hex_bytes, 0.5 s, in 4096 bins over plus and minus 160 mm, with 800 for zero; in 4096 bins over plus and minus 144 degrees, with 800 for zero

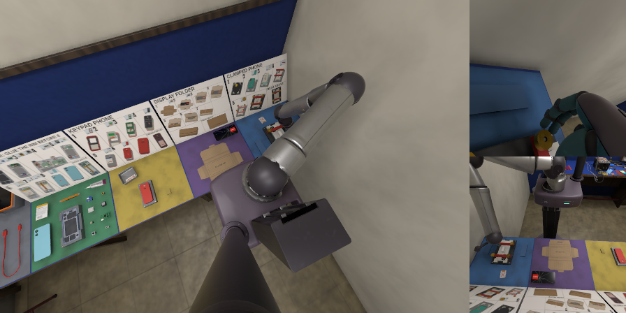R 358 878 481, 3 100 -2, 95 -3 -31, 40, tips 15 19 124, 24 74 125, 6 74 125, -10 40 65, -21 39 58. Base. Camera 933, 0 93 36, 100 0 0

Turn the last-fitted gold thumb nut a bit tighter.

7E78287F97FC8154E896A7F880C803800800800800800800800800800802806812800800800
